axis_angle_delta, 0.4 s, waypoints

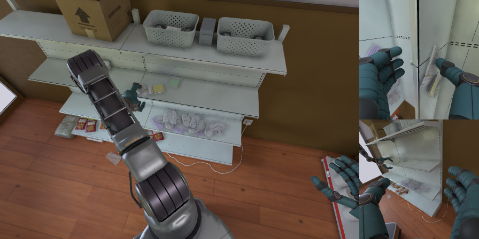R 747 -63 186, 4 100 -7, 98 -5 -17, 169, tips 0 -103 232, 37 95 234, 0 95 234, -37 95 234. L 224 1020 -23, 56 61 -56, 39 40 83, 96, tips 0 64 232, 37 -60 234, 0 -60 234, -37 -60 234. Camera 12 64 1024, 29 48 -83, 86 -51 0

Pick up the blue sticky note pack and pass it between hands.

right position: 0.0 0.0 0.1; rotation: 0.43 -0.82 -0.37 0.1; gripper: 13.9; thumb: 0.0 1.3 0.0; index: 0.0 -1.9 0.0; middle: 0.0 -1.9 0.0; ring: 0.0 -1.9 0.0
left position: -4.5 -3.0 -0.6; rotation: 0.68 -0.73 -0.04 4.5; gripper: 8.1; thumb: 0.0 -0.6 0.0; index: 0.0 0.0 0.0; middle: 0.0 0.0 0.0; ring: 0.0 0.0 0.0
